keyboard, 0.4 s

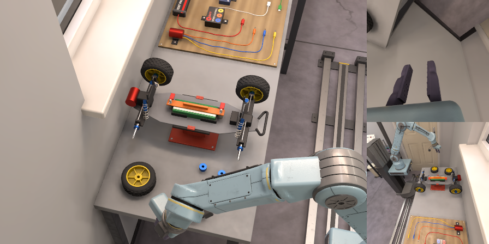R -63 1116 402, -29 96 -2, 55 16 -82, 28. Base. Camera 1301, -1 83 55, 100 2 0

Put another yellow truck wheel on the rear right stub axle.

> a14 f29 w93 i16 q25 l4
